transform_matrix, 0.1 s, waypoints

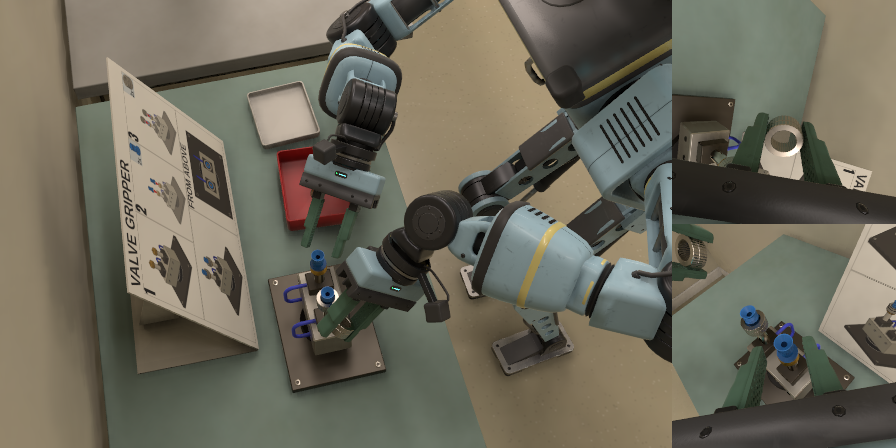R 566 198 182, 52 62 -58, 76 -65 0, 38. L 590 351 223, 69 18 -70, 72 -8 69, 32. Base. Camera 729 820 1284, -15 -50 -85, -95 30 -1
right matrix: 0.380 0.763 0.523 0.566 0.444 -0.646 0.621 0.198 0.811 -0.003 -0.585 0.182; gripper: 0.038
left matrix: -0.071 0.719 0.691 0.590 0.981 -0.076 0.180 0.351 0.182 0.691 -0.700 0.223; gripper: 0.032
base: 0.000 0.000 0.000

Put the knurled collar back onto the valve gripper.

right matrix: 0.383 0.763 0.521 0.547 0.443 -0.646 0.621 0.172 0.810 -0.007 -0.586 0.202
left matrix: -0.149 0.837 0.526 0.588 0.983 0.067 0.172 0.310 0.108 0.543 -0.833 0.223; gripper: 0.000
base: 0.000 -0.001 -0.001
